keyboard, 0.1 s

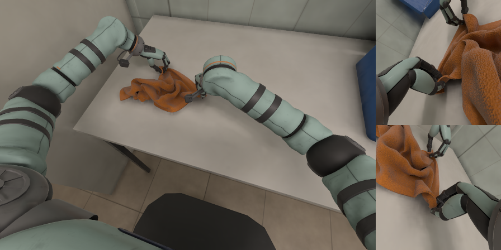R 18 461 365, 0 100 0, -24 0 97, 3, tips 12 34 103, 17 49 105, 4 50 105. L -135 462 491, 5 100 2, -97 5 -24, 0, tips 13 -37 102, 17 -49 104, 4 -50 104. Base. Head 18 50. Camera 491, -6 88 47, 100 7 0

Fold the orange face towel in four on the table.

R> d2 r7 s1 x3 thumb 0 1 -1 middle 0 -1 1 L> d2 r7 s2 q1 index 0 1 0
